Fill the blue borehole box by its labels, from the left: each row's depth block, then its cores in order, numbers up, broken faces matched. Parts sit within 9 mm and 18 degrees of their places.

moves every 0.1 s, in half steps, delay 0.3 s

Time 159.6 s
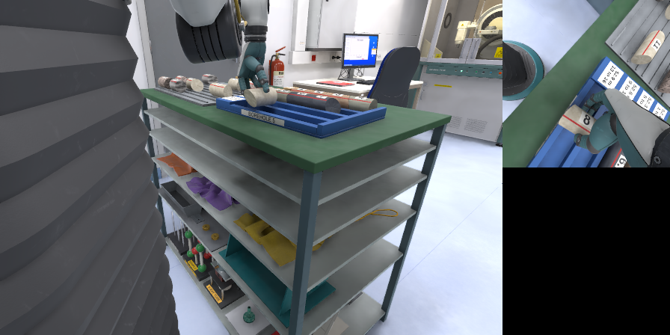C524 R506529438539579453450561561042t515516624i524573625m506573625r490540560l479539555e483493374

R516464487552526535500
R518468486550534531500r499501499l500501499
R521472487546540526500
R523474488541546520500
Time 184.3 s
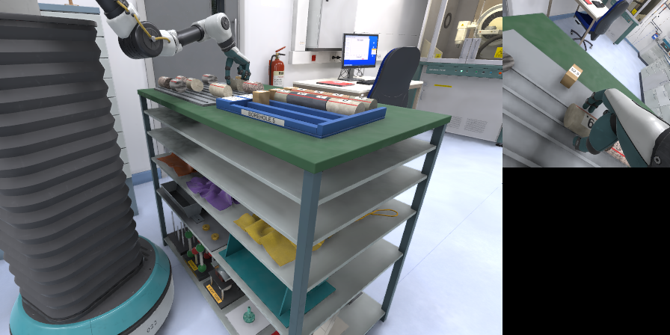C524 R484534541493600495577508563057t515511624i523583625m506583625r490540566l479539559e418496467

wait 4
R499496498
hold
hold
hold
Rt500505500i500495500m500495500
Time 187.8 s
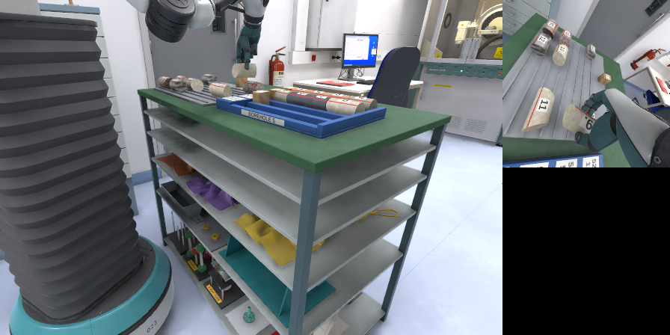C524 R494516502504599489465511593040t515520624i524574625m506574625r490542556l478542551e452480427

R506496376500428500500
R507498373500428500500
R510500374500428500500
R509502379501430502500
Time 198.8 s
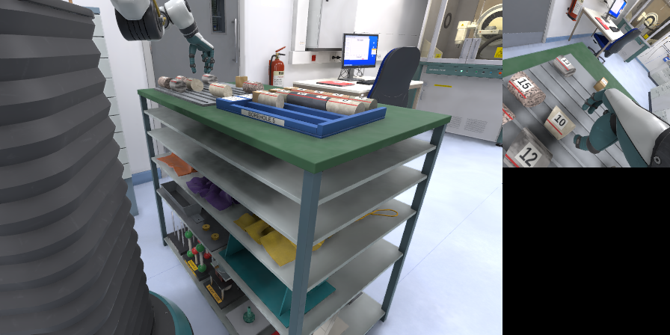C524 R447521538497600497567504574051t515514624i524580625m506580625r490540566l479539560e430484440

hold
hold
hold
R499508498t500498500i500502500m500501500
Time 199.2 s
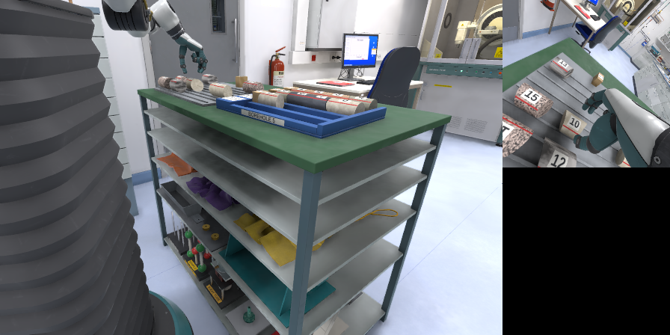C524 R440522540500600500579500561051t515514624i524580625m506580625r490540566l479539560e421478444

R499520498
R498536496t500499500i500501500
R498542496502500499500
R498542496
R499534498
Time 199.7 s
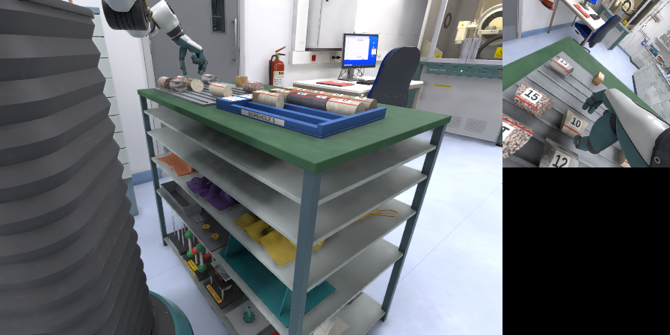C524 R440524540500600500579500561053t515513624i524581625m506581625r490540566l479539560e421478444

R499522498
R499512498
hold
hold
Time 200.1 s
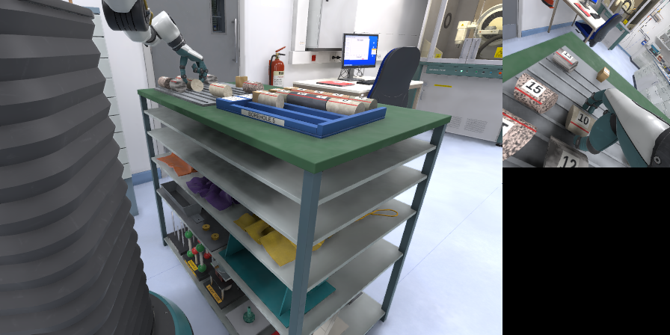C524 R440532540500600500579500561053t515512624i524581625m506581625r490540566l479539560e421479444

hold
hold
hold
hold
R500496496
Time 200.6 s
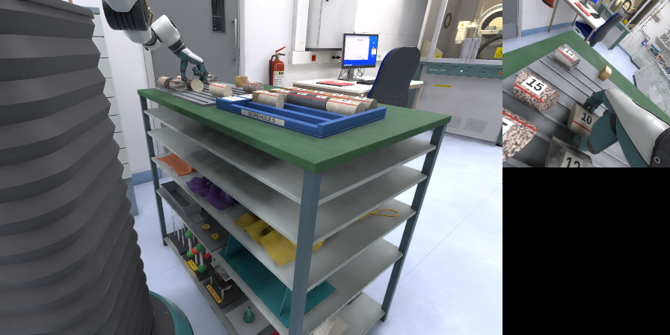C524 R440534540500600500579500561053t515512624i524581625m506581625r490540566l479539560e421478444

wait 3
Rt500505500i500495500m500496500
hold
Rt500505500i500495500m500496501
Rt500499500i500495500m500496501
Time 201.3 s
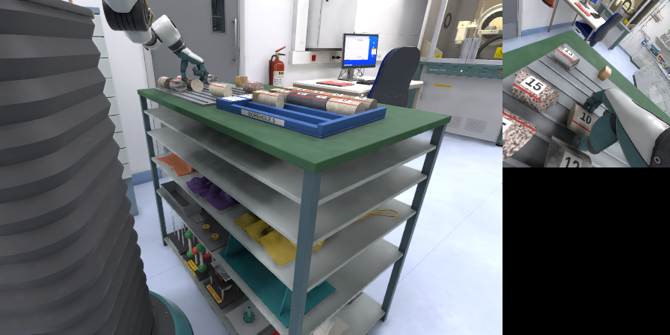C524 R440534540500600500579500561053t515513624i524581625m506581625r490540566l479539560e421479444

Rt500501500i500499500m501500500
Rt501515498i499494499m500495498r500500498l500500499
Rt502529493i499488497m499489496r500500497l500500497
Rt503536489i498483496m499484495r500500497l501500497
R497492499r500500497l501501497
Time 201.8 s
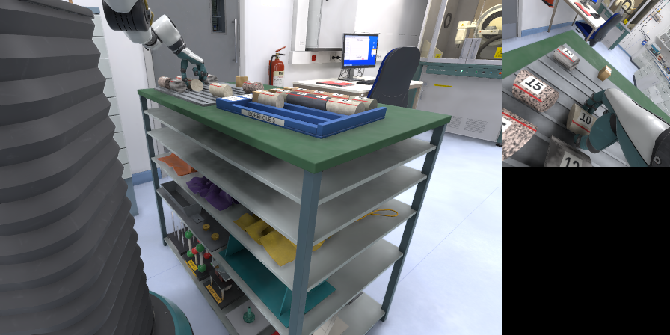C524 R440534540500600500579500561046t515515625i524576626m506576626r490540566l479539560e421479444

R499480498t503535489i498481496m500482495r500500497
R499464498r500500497l500500498
R503434497r500500497l500500498
R509412492500498500500
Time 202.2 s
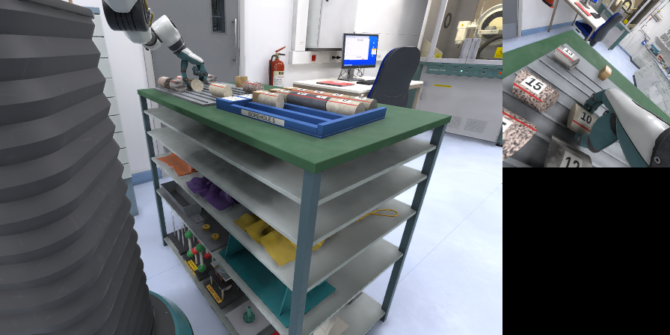C524 R440534540500600500579500561042t515519624i523576625m506576625r490540563l479539556e421479444

R536410476501492497500r500501497l500501498
R564428457503486497500
R590458440503480497500
R596480435503478497500r499501499l500501499
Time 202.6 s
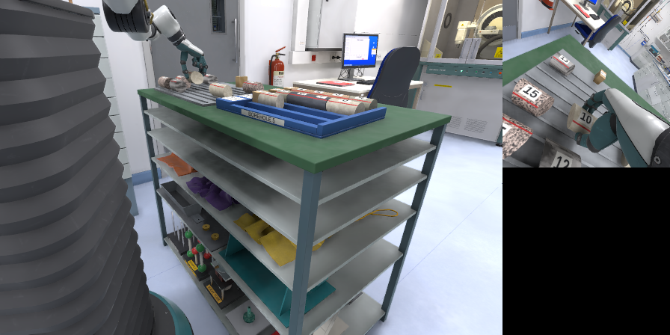C524 R441524540500600500579500561042t515519624i524575625m507576625r490540559l479540554e421480443

R598496430503476497500
R596500429505474496500
R593500428505474496500t504535489r500501499l500501499
R589500429505474496500
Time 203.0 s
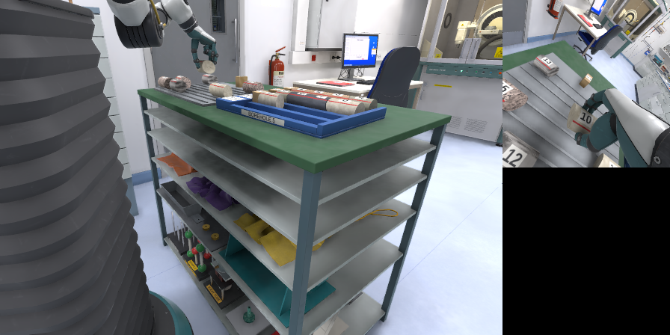C524 R456516530502600502571497570042t515518624i524575625m507576625r490541557l479541552e432490434

R578498434505476496500
R563500443503478497500
R543498458502484499500
R527498471500488500500
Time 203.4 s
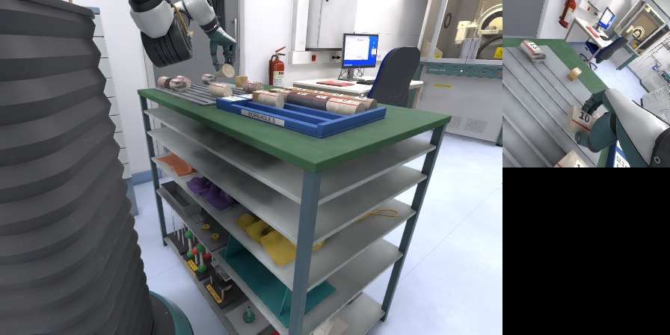C524 R475517517504600505558493581040t515519624i523574625m507575625r490542556l478542551e454498419

R511496485
hold
hold
hold
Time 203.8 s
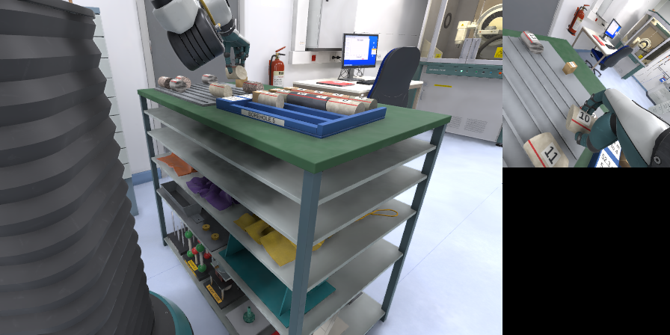C524 R485518509504600507548492587040t515519624i523574625m507575625r490542556l478542551e471496407

R499494498
B500500499
B496500491
B490501476
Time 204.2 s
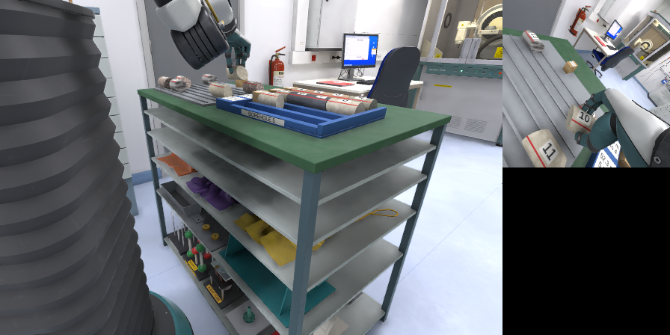C524 R486518508504600507547492588040t515519624i523574625m507575625r490542556l478542551e472496406

R499494494502500499500 B483502459
B477502445
B472503436
B470503432
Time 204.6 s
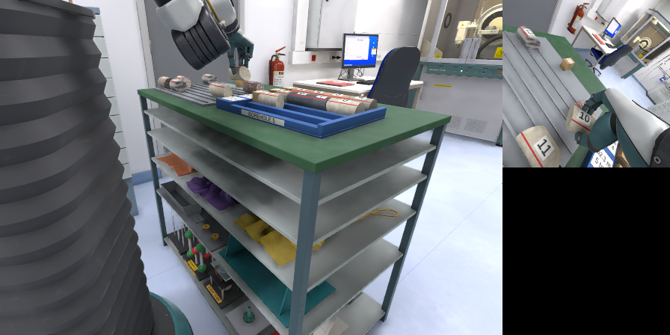C524 R490518504504600507550492586040t515519624i523574625m507574625r490542556l478542551e474496401

B471503432
B475503439
B479503449
R496496506 B485502464
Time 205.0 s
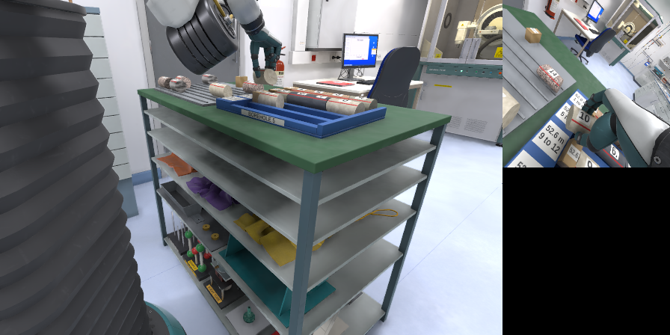C524 R513518471506600507564491576040t515519624i523574625m507574625r490542556l478542551e478496373

B492501480
hold
hold
R500498504
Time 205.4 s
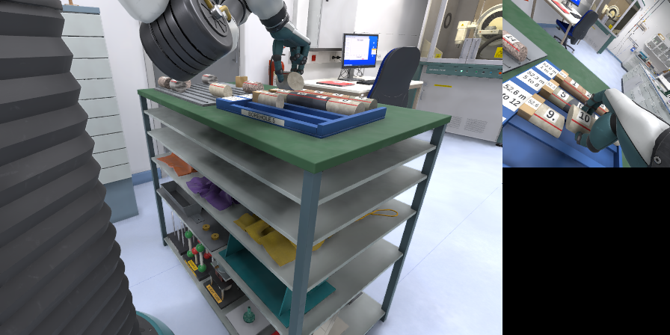C524 R526517441507600506575491565040t515519624i523574625m507574625r490542556l478542551e477496351

hold
hold
R496494495
R496502495503502501500i499483496m498483494r500501500
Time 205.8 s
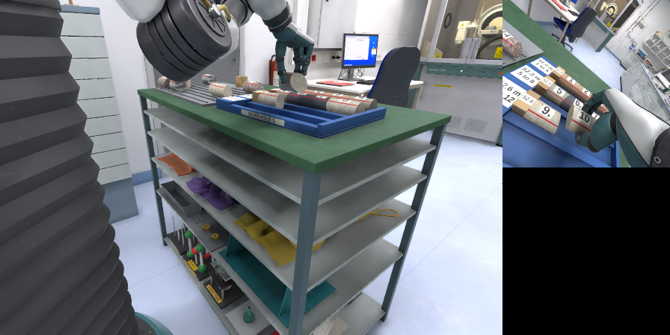C524 R527518441507600506576491564040t515519624i523574625m507574625r490542556l478542551e477496350

R498514494
R498530494503502501500
R498542496503502501500
R497546499
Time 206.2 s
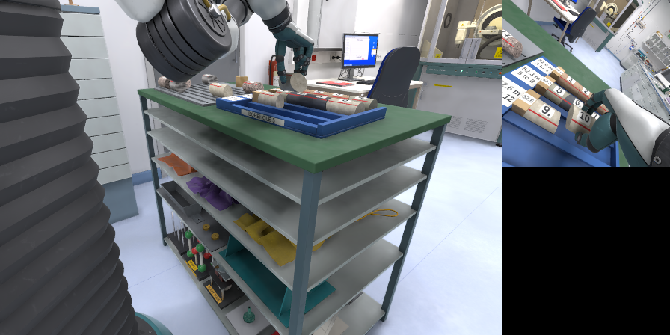C524 R527518440507600506576491564040t515519624i524574625m506574625r490542556l478542551e477496349

R496542500
R493532503
R493524503
R493514505
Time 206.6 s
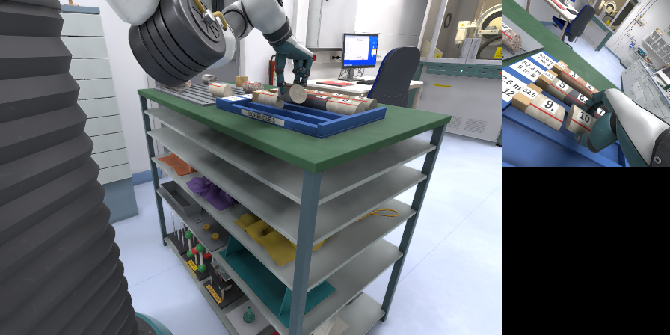C524 R527526440505600507577491563040t515519624i524574625m505574625r490543556l478542551e475498347

R495508504
hold
hold
hold
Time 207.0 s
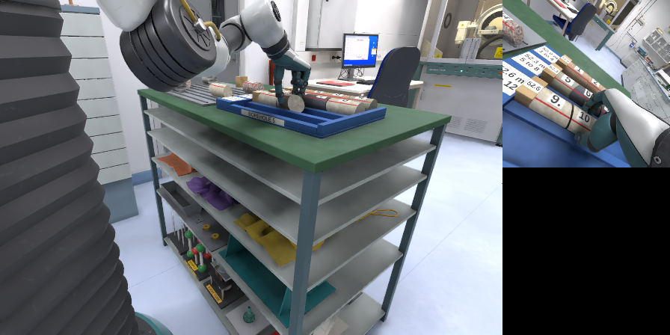C524 R526532440506600508577491563040t515519624i524574625m505574625r490543556l478542551e472499348

hold
hold
hold
hold
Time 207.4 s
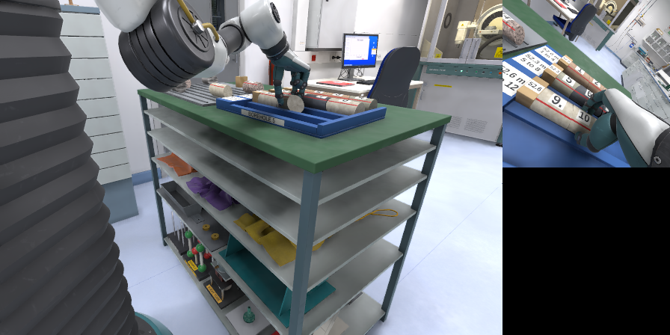C524 R526533441506600508577491563040t515519624i524574625m505574625r490543556l478542551e471500349

hold
hold
hold
R497502497t501526493i499487498m500487496
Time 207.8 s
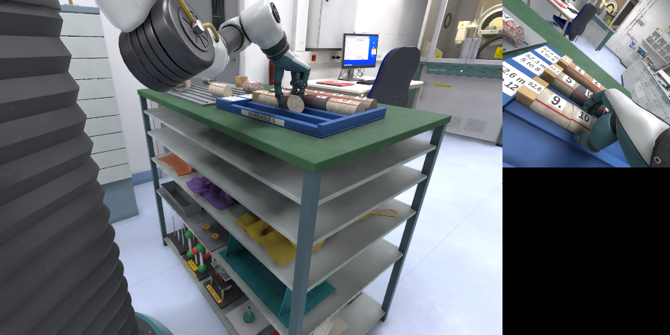C524 R526533441506600508577491563040t515519624i524574625m505574625r490543556l478542551e471500349

Rt500509499i500496500m500495499
Rt500499500i500501500m500501500
Rt500497500i500503500m500503500
Rt500495500i500504500m500504500
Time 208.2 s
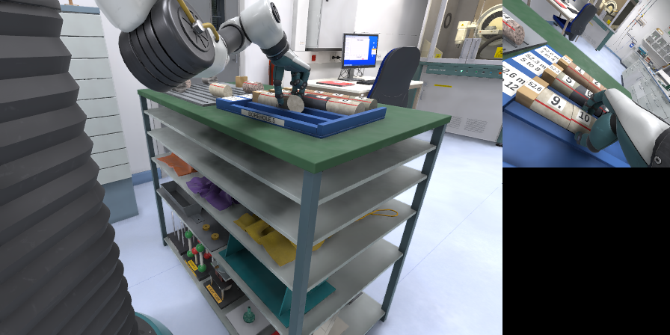C524 R526533441506600508577491563040t515519624i524575625m506575625r490543556l478542551e471500349

Rt500494500i500504500m500504500r500498503l501498503
R497494499t500497500i500503499r500497504l501497504
Rr500500505l500499504
R497492499t500501500i499500500r500499504l500499502
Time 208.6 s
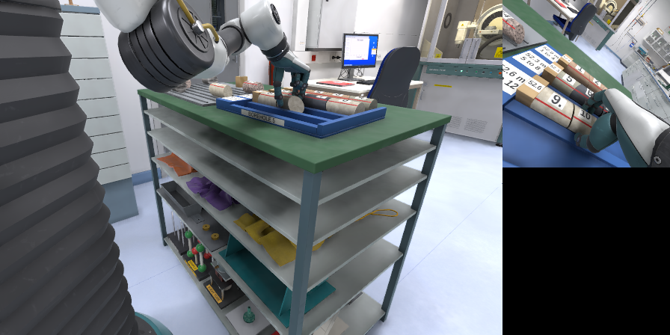C524 R526533441506600507577491563048t515516624i524579626m506579626r490543556l478542551e471500349

R497478499i500498500r500500502l500500502
R496460502r500500502
R486438517502502499500m501498500r500500502l500500502
R472430536r500500502
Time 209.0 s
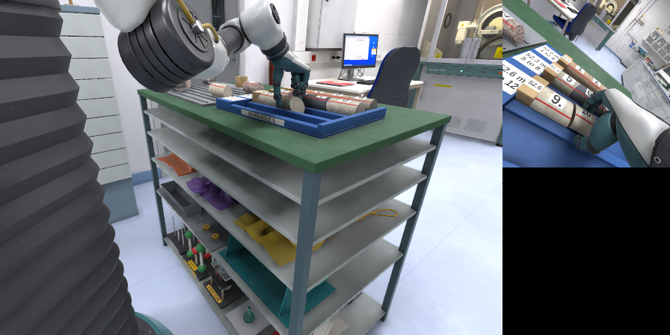C524 R526533440506600508577491563053t515513624i524582625m506582626r490541561l478540555e471500348

R449446563500504500500r500500502l500500502
R429468584499504498500m500499500r500500502l501500502
R416490594497504499500
R414496595
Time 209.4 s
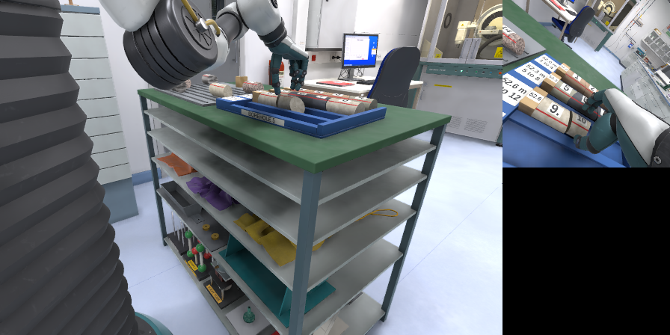C524 R524524443506599508578490562051t515514624i524580625m507581626r490541564l478540557e472499352

R414500593498504501500
R415500591
R413500591
R413498591499500498500
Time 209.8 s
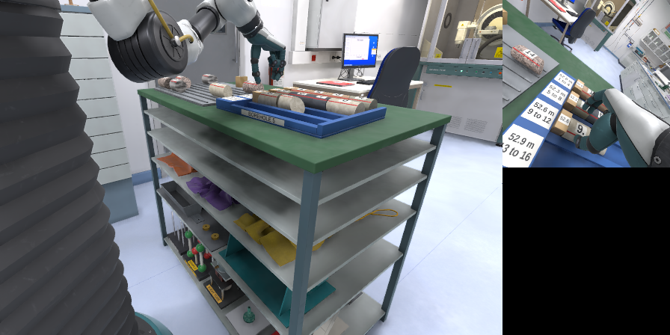C524 R510520460506600507579491560051t515514624i524580625m507580626r490541566l479539559e455500372

R410498590
R411498588
R419500576500498500500
R430498560
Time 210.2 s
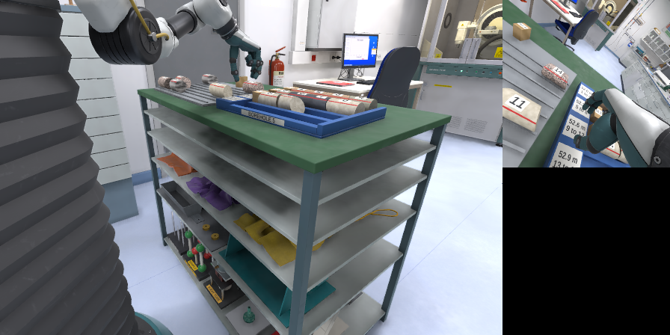C524 R493521478506600506580491559051t515514624i524580625m507580626r490541566l479539559e441495388

R448498542500498500500
R463498526
R481498512
hold
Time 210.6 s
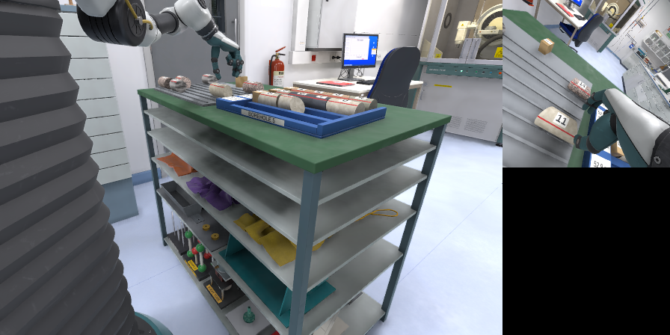C524 R478521493507600505580492560051t515514624i524580625m507580626r490541566l479539559e432486399

R497496499
hold
hold
R497506499499498498500t500497500i500503500m500503500
R499520498
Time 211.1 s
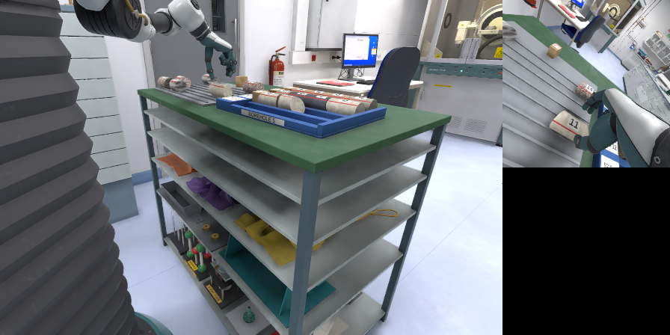C524 R473522497507600505579491560051t515514624i524580625m507580626r490541566l479539559e430483402

R500536500
R500544500
R497542499
R499534498
R499522498
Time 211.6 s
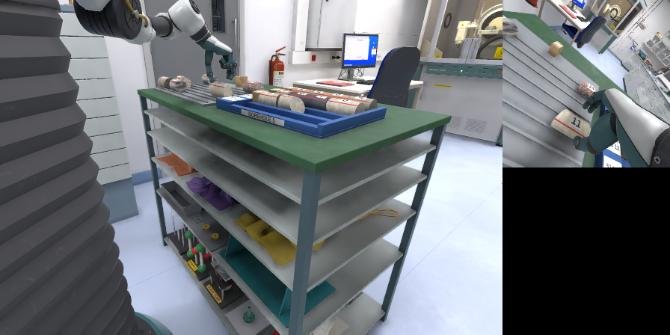C524 R473525497507600505579491561056t515511624i524583625m507582626r490541566l479539559e430484402

R499514498
hold
hold
hold
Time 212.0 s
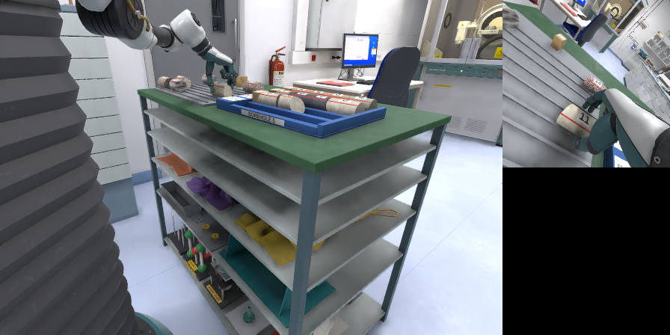C524 R474533497507600505579491561056t515511624i524583625m507582626r490541566l479539559e431484401

R497482497
R498464496500498500500
R507440491500492500500
R522430480498486501500
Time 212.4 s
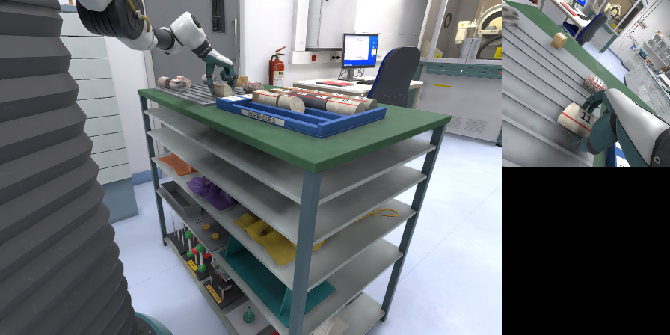C524 R474534497507600505579491561056t515511624i524583625m507582626r490541566l479539559e431484401

R544436462497472503500
R561454444496456506500
R567474432497440503500
R563486428500432500500
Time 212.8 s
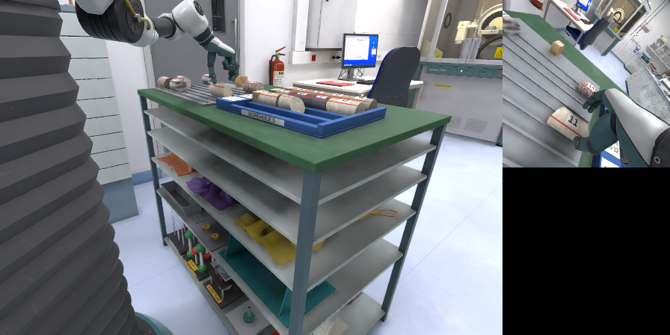C524 R476524495506600505575492566056t515511624i524583625m507582626r490541566l479539559e431485400

R551494426502426499500
R539496427504426498500
R529498425501424497500
R522502423499426498500
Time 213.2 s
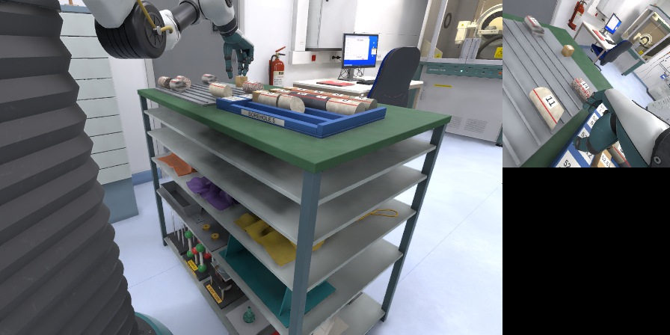C524 R489519482503600506544494590056t515511624i524583625m507582626r490541566l479539559e444493389

R519504416498424501500
R519504412496424502500
R521502402496424502500
R525498396494422502500
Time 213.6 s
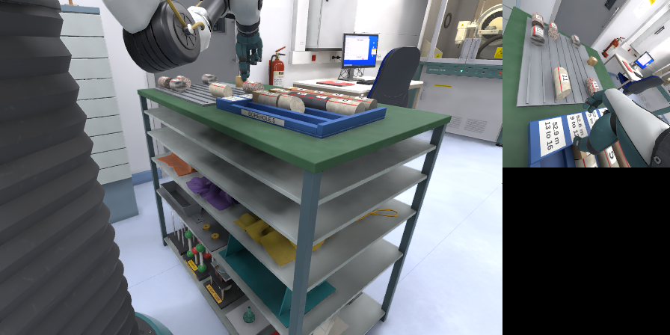C524 R495520468501600507495493600056t515511624i524583625m507582626r490541566l479539559e462497374

R532496391495426504500
R537494388497428503500
R541496387499432503500
R544496388499436503500
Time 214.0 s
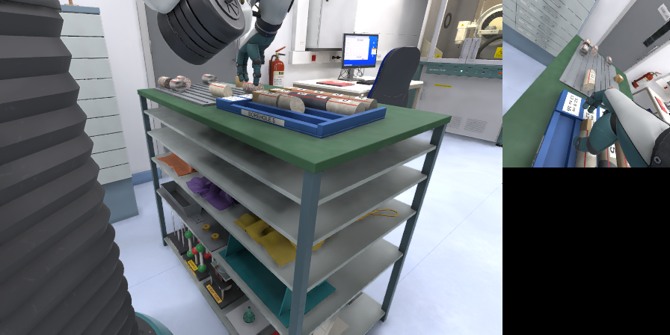C524 R500521449498600504447496585056t515511624i524583625m507582626r490541566l479539559e481491359

R545500387500440500500
R546502389500444500500
R544506388500446500500
R542504389499450503500
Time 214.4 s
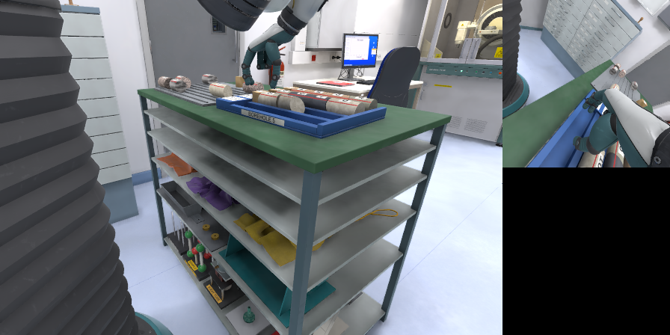C524 R508520428496600503415495553056t515511624i524583625m507582626r490541566l479539559e495479347

R534504401499456503500
R528502417499462503500
R518500440499472503500
R511498459498482501500
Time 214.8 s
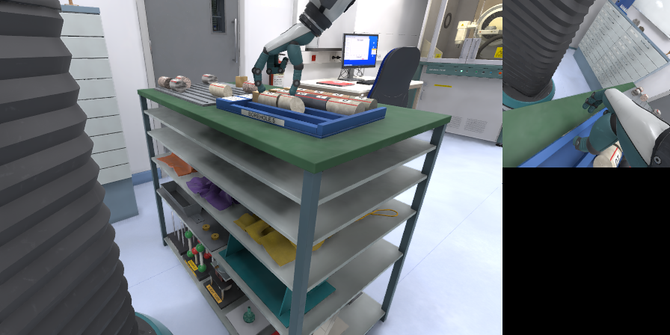C524 R516521407495600502402495521056t515511624i524583625m507582626r490541566l479539559e502470338

R504496479498492501500
hold
hold
hold
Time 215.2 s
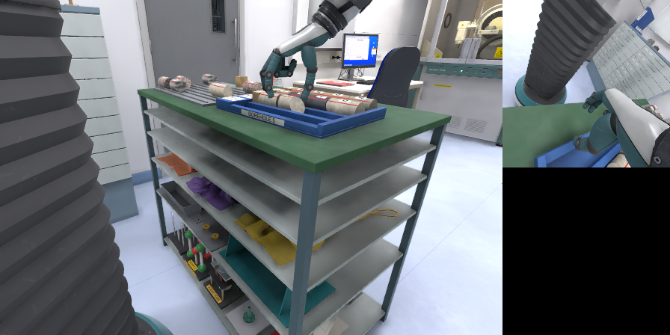C524 R520522396494600501400494503056t515511624i524583625m507582626r490541566l479539559e504465334

hold
hold
R498498501
hold
R498498501
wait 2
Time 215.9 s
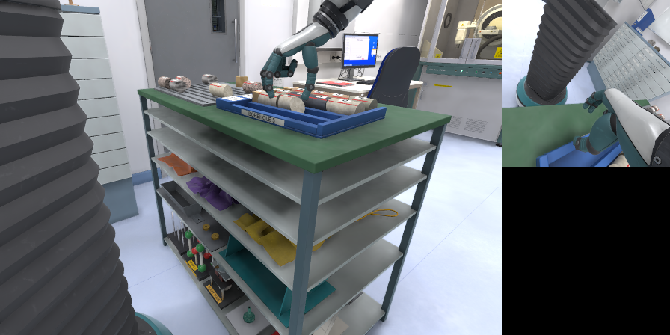C524 R520522396493600500400493503056t515511624i524583625m507582626r490541566l479539559e504464334

B500499501
B498497505
B496493511
B493488517
B491484523
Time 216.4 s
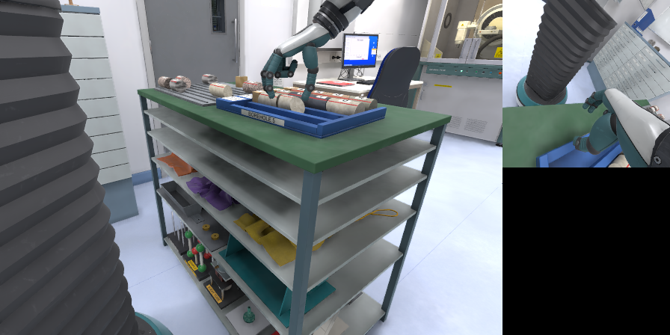C524 R520522396493600500400493503056t515511624i524583625m507582626r490541566l479539559e504465334

B489481528
B488477533
B486474537
B484472542
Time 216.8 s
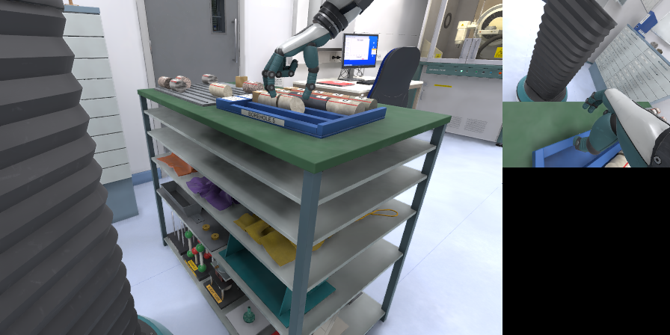C524 R521522399493600500400493498056t515511624i524583625m507582626r490541566l479539559e509465336

B483469545
B482466549
B482465551
B481464553
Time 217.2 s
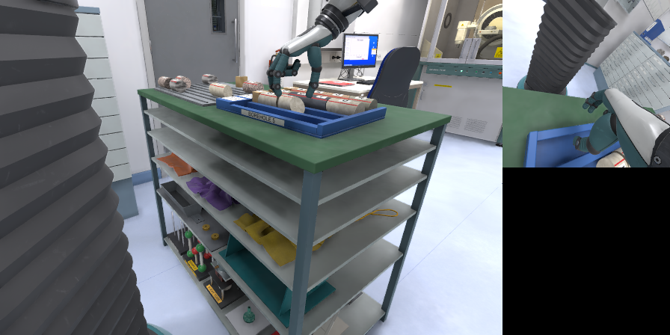C524 R524522405493600499401493488056t515511624i524583625m507582626r490541566l479539559e518465341

B480462555
B480462555
B480463554
B481464553
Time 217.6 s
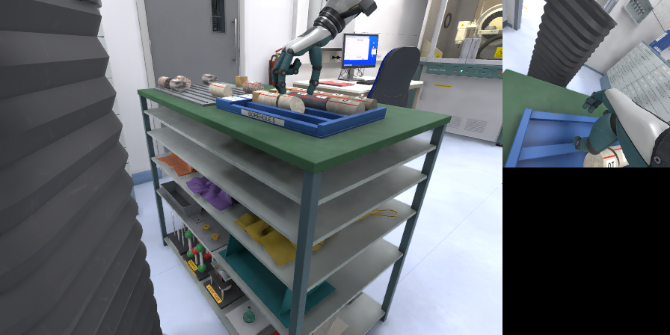C524 R527522414493600498404493473056t515511624i524583625m507582626r490541566l479539559e531465351

B481464553
B482465551
B482467547
B483469544
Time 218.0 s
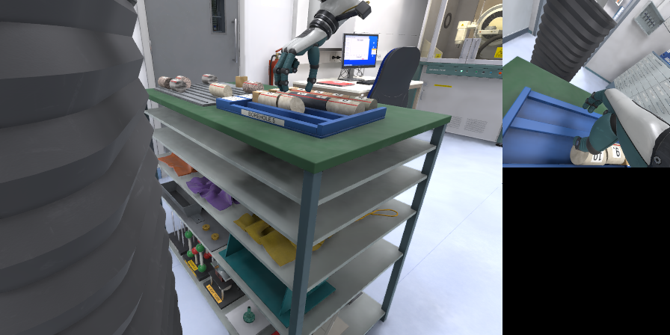C524 R528522425494600497410493458056t515511624i524583625m507582626r490541566l479539559e542465362

B485472540
B487476536
B488479532
B490482526
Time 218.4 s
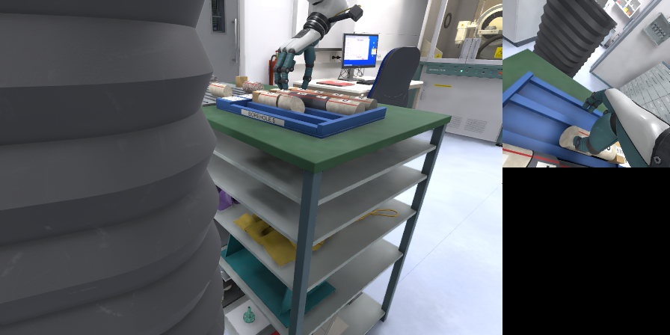C524 R528522434494600496416493446056t515511624i524583625m507582626r490541566l479539559e551465374

B492486521
B494490515
B497494509
hold
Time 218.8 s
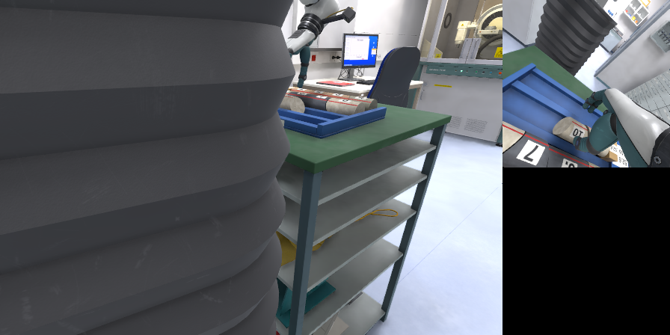C524 R527522440494600496422493438056t515511624i524583625m507582626r490541566l479539559e556465383

hold
hold
hold
hold
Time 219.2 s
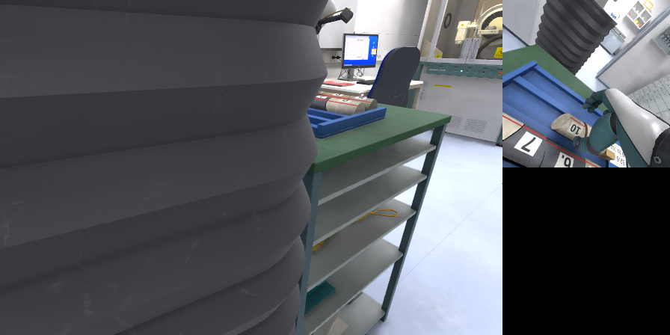C524 R527522442494600496424493435056t515511624i524583625m507582626r490541566l479539559e557465386

R503504497t500502500i500499500m500499499
R504512494t500507500i500497500m500497499r500500499l500500499
R503526492t500501500i500499500m499500500r500499500l500499500
R501536493501500497500i500499500m500500501
